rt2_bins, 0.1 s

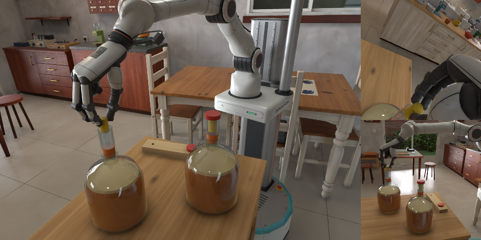R 888 15 1150, 6 -3 -100, 99 -8 6, 16, tips 21 48 176, 33 85 178, 9 85 178, -14 61 80, -31 59 72. Base. Camera 1199 583 1426, -66 -61 -43, -66 75 -4

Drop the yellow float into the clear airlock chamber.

0 128 128 126 128 128 128 253 128 128 128 128 128 128 128 128 128 128 128 128 128 128 128 128 128 128
